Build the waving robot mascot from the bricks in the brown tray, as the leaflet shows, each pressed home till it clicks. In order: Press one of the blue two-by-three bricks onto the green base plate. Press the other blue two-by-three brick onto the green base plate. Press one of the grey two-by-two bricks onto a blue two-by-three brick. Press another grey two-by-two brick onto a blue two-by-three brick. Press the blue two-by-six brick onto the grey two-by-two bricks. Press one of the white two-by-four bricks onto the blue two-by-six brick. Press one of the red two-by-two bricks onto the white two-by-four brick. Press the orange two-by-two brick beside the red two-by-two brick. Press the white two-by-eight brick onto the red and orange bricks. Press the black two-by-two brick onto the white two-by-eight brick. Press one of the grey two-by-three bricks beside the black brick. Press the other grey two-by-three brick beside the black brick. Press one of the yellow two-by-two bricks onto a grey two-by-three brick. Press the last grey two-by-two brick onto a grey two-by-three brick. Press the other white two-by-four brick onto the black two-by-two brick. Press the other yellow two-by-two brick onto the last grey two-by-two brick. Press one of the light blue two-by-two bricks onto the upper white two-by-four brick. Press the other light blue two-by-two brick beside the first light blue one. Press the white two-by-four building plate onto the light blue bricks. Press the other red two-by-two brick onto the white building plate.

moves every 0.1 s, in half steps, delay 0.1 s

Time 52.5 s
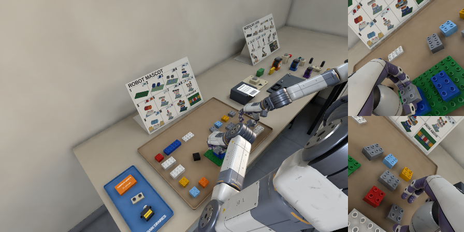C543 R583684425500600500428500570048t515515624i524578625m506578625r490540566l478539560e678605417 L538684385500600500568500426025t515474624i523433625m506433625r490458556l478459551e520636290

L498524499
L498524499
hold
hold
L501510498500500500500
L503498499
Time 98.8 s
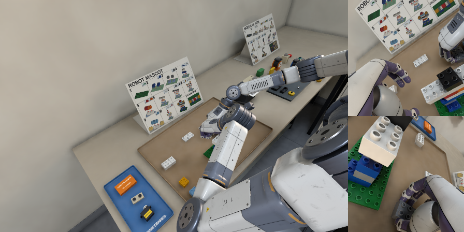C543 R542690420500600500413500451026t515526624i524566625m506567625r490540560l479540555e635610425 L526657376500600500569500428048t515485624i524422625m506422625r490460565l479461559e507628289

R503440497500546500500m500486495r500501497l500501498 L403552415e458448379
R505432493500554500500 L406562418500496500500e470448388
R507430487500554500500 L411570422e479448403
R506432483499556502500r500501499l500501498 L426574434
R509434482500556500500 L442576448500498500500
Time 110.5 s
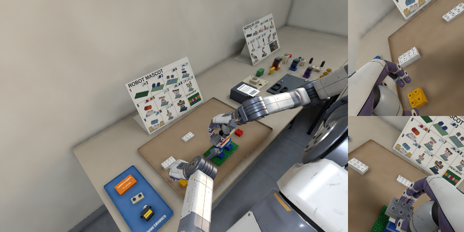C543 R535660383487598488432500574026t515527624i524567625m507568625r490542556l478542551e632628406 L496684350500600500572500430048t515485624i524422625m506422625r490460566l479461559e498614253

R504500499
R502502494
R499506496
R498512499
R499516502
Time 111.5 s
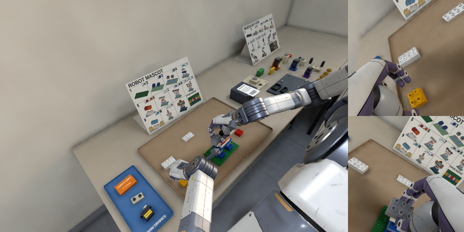C543 R535661383487598489432499574026t515527624i524567625m507567625r490542556l478542551e633628406 L496684350500600500572500430048t515485624i524422625m506422625r490460566l479461559e498614253

R499500502t501500500i500499500m500499500e496496505 L497554501500498500500
R499498502t500498500i500502500m500502500 L499550502t500488500i500512500m500513500
R500498500t500496500i500504500m500504500 L499524502t500490500
Rt500490500i500511500m500511500r500499502l500499501 L500506500t501495499i499502500m500502499
R500494500t500489500r500497503l501497503 Lt502483495i499506498m500506497r500500497l500499498
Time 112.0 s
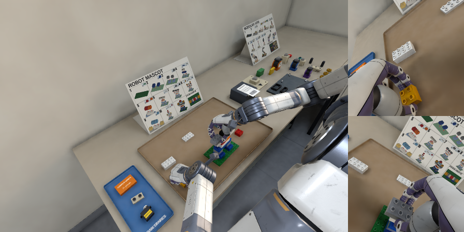C543 R535661383487599488432500574032t515523624i524570625m507570625r490542556l478542551e633628406 L496692351500600500572500431028t514476625i524433626m506433626r490460566l479461559e501617255

R502476507t500493500i500506500m500506500r500498506l500499504 Lt503473490i498512496m500512494l501500497
R510456520503500499500t500499500l501498504 Lt504471489i498514495m500514494r500500497
R531448551503500497500t500501500r500500503l501499506 Lt503470489i498515495m499515494r500500497l501500497
R550454581504500495500r500500502e551460554 L500496500r500500497
R563474605504500495500r500500502l500500503e577450559 L503476503l500500498
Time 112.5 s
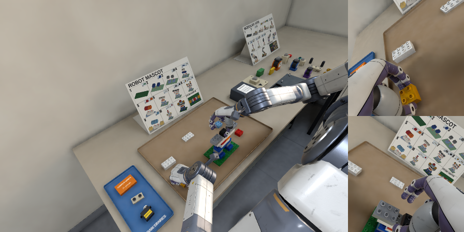C543 R539653389488599490432500574048t515515624i524578625m507578625r490540562l479539557e634626410 L496692350500600500572500431026t515474624i524434625m506433625r490460562l479461556e501617255

R563494609504500495500r500500502e586448550 L508448507r500500497l500500498
R563512611504500495500r500500502l500500501e590450538 L521416518499502502500
R561522610504500495500r500500502e587450531 L536398530r500499497l500499498e479490522
R560534612504500495500e581452522 L552392544500504500500
R556540611504498495500e571454516 L564398554
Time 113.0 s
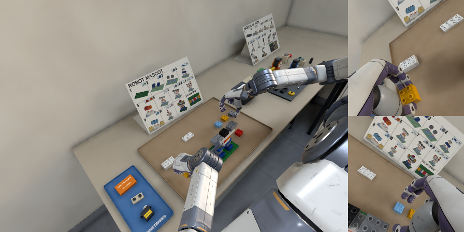C543 R555653416493600493432500573048t515515624i524578625m507578625r490540565l479539560e654613421 L501675354499600500572501430025t515474624i524434625m505434625r490460558l479460553e498615256

R553550610506498494500e558462510 L574408562498504499500r500499498l500499499
R549556608506500496500e542470506 L579416566
R543566602506500496500 L582426567500504500500
R536576596506500496500 L585436570r499499499l500499499
R527580575504500495500 L582460567500502500500
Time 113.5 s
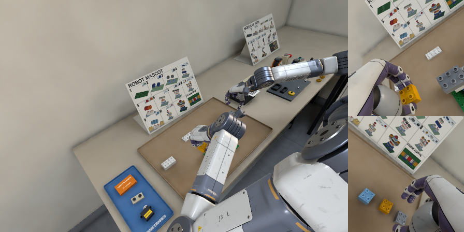C543 R567667443498600498431500573048t515515624i524578625m507578625r490540566l479539560e668605424 L520653370500600500570501428025t515474624i524434625m505434625r490458556l478459551e500623276

R519580555503500497500 L572488559
R508568531 L547516540498502499500e529514550
R504550514503500499500 L521530518e514506515
R499526504 L505522504e503502497
L501510498e501502496
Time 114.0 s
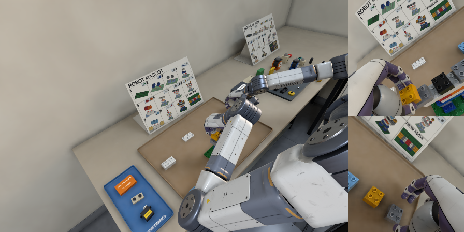C543 R571684453500600499431501573048t515515624i524578625m507578625r490540566l479539560e666608422 L533653380500600499569500427025t515474624i524434625m505434625r489458556l478458551e508628294

hold
hold
hold
hold
L500506500504500501500
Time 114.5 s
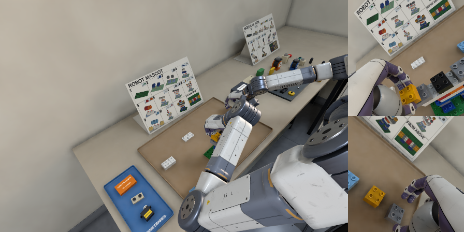C543 R571684453500600500431500573048t515515624i524578625m507578625r490540566l479539560e665609421 L533654380500600500569500427025t515474624i524434625m505434625r489458556l478458551e508629293

L500512500506500500500
L500514500
L497510501
L497506503
L498504506
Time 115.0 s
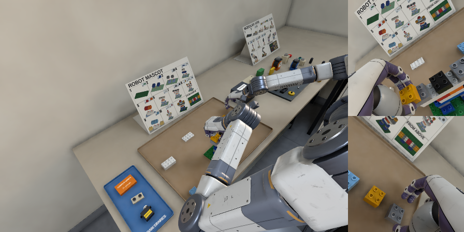C543 R571684453500600500431500573048t515515624i524578625m507578625r490540566l479539560e665609421 L533656380500600503569502427025t514474624i524434625m505434625r489458556l478458551e508629291

L501504503
L503504499
R500500500 L499504496
L498504495
L497504501
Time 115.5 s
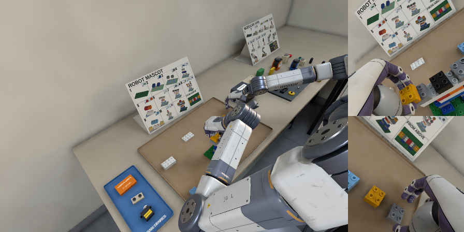C543 R571684453500600500431500573048t515515624i524578625m507578625r490540566l479539560e665609421 L532656380500600503569502428025t514474624i524434625m505434625r489458556l478458551e508629291

L498504506
L501508504
L502514501
L503518499
L501520498
